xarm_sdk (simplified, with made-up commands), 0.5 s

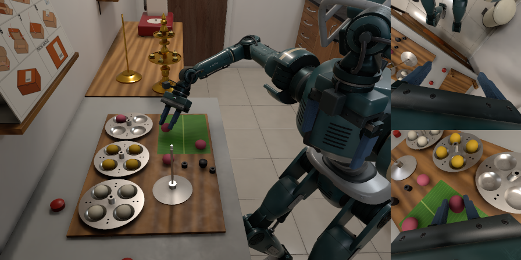R 404 -452 67, 59 32 -74, 47 -88 0, 35. L 309 170 391, 0 0 -100, 0 100 0, 110. Base. Camera 740 453 729, -37 -72 -58, -90 44 3
right.set_servo_cartesian([403.7, -452.3, 67.1, -179.7, -42.4, 27.8])
right.set_gripper_position(272)
left.set_servo_cartesian([308.6, 170.0, 391.0, 180.0, 0.0, 180.0])
left.set_gripper_position(850)
base.move(0.0, 0.0, 0.0)

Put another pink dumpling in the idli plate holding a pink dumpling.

right.set_servo_cartesian([506.8, -510.9, 66.5, -179.8, -42.3, 24.4])
right.set_gripper_position(262)
left.set_servo_cartesian([308.5, 170.1, 391.0, 180.0, -0.1, 180.0])
base.move(-0.2, 0.0, 0.0)
